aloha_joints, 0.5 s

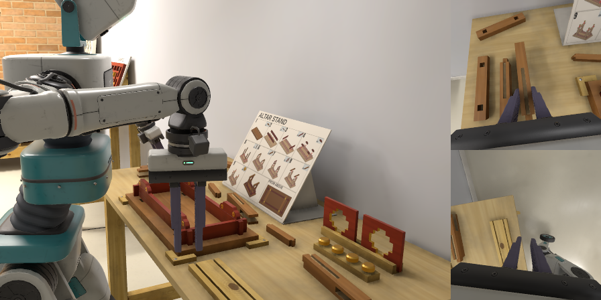R joints 72 96 -67 125 -85 93 -61, 310 -420 157, 0 0 -100, -100 0 0, 25. L joints 98 123 -116 132 -122 57 -144, 293 507 54, 40 14 -90, 33 -95 0, 30. Torso joints 340. Base. Camera 260 -1156 494, 15 96 -22, 99 -15 1
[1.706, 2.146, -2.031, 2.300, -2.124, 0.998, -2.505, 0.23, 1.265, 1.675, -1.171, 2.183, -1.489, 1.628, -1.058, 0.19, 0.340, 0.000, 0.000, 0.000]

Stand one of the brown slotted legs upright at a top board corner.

[1.707, 1.890, -1.692, 2.266, -1.658, 1.536, -2.434, 0.00, 1.263, 1.676, -1.173, 2.183, -1.491, 1.625, -1.059, 0.19, 0.340, 0.000, 0.000, 0.000]
